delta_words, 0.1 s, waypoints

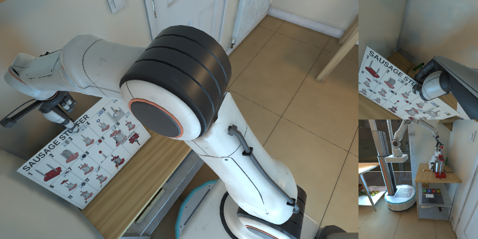R -421 594 337, 21 97 -14, -79 25 56, 0, tips 22 55 176, 33 76 177, 9 75 178, -14 61 79, -31 60 72. Base. Camera 1614, -4 86 52, 100 5 0

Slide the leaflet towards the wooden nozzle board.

R left 3 down 1 away 2 tipaway 0 open 1t501510497i499497499m499494497r500500500l501500500 B500500500
